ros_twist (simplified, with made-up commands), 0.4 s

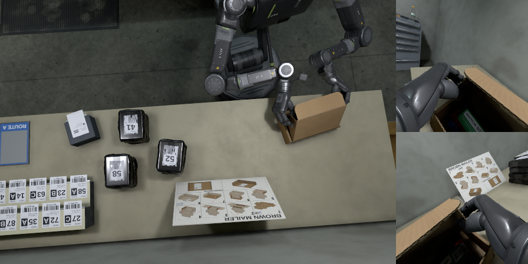R 542 -108 136, 82 30 -48, 43 -88 19, 1, tips 16 42 123, 22 61 127, 4 54 126, -13 46 121, -28 50 109. L 540 105 139, 82 -31 -48, -44 -88 -19, 0, tips 16 -43 124, 22 -61 127, 4 -55 126, -12 -48 121, -28 -51 109. Base. Camera 640 -563 1339, -15 4 -99, 30 95 0

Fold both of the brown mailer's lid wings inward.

right_twist: {linear: {x: -0.013, y: -0.001, z: -0.021}, angular: {x: 0.03, y: -0.06, z: 0.00}}
right_gripper: {position: 0.000}
right_thumb: {thumb_x: -0.001, thumb_y: -0.002, thumb_z: 0.003}
right_index: {index_x: 0.000, index_y: 0.000, index_z: 0.000}
right_middle: {middle_x: 0.000, middle_y: 0.000, middle_z: 0.000}
right_ring: {ring_x: 0.000, ring_y: 0.000, ring_z: 0.000}
right_little: {little_x: 0.000, little_y: 0.000, little_z: 0.000}
left_twist: {linear: {x: -0.013, y: -0.001, z: -0.020}, angular: {x: -0.02, y: -0.06, z: 0.00}}
left_gripper: {position: 0.000}
left_thumb: {thumb_x: 0.000, thumb_y: 0.000, thumb_z: 0.000}
left_index: {index_x: 0.000, index_y: 0.000, index_z: 0.000}
left_middle: {middle_x: 0.000, middle_y: 0.000, middle_z: 0.000}
left_ring: {ring_x: 0.000, ring_y: 0.000, ring_z: 0.000}
left_little: {little_x: 0.000, little_y: 0.000, little_z: 0.000}
cmd_vel: {linear: {x: 0.000, y: 0.000}, angular: {z: 0.000}}
